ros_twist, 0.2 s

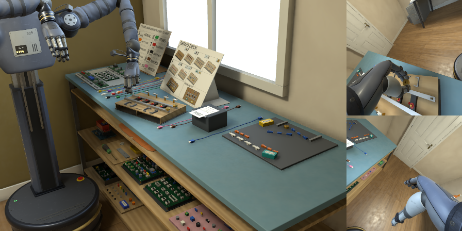R 433 73 1169, 0 0 -100, 100 0 0, 96, tips 15 -12 123, 21 106 124, 4 106 125, -13 107 122, -28 104 102. L 315 411 908, 0 0 -100, -81 58 0, 13, tips 16 -33 125, 24 -59 125, 7 -62 126, -10 -43 56, -22 -42 51. Base. Camera 1991 -327 1544, -79 46 -40, 52 85 -5

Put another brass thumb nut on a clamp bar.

right_twist: {linear: {x: 0.000, y: 0.000, z: 0.000}, angular: {x: 0.00, y: 0.00, z: 0.00}}
right_gripper: {position: 0.096}
right_thumb: {thumb_x: 0.000, thumb_y: 0.000, thumb_z: 0.000}
right_index: {index_x: 0.000, index_y: 0.000, index_z: 0.000}
right_middle: {middle_x: 0.000, middle_y: 0.000, middle_z: 0.000}
right_ring: {ring_x: 0.000, ring_y: 0.000, ring_z: 0.000}
right_little: {little_x: 0.000, little_y: 0.000, little_z: 0.000}
left_twist: {linear: {x: 0.000, y: 0.000, z: 0.000}, angular: {x: 0.00, y: 0.00, z: 0.00}}
left_gripper: {position: 0.000}
left_thumb: {thumb_x: 0.000, thumb_y: 0.000, thumb_z: 0.000}
left_index: {index_x: 0.000, index_y: 0.000, index_z: 0.000}
left_middle: {middle_x: 0.000, middle_y: 0.000, middle_z: 0.000}
left_ring: {ring_x: 0.000, ring_y: 0.000, ring_z: 0.000}
left_little: {little_x: 0.000, little_y: 0.000, little_z: 0.000}
cmd_vel: {linear: {x: -0.135, y: 0.000}, angular: {z: -0.01}}
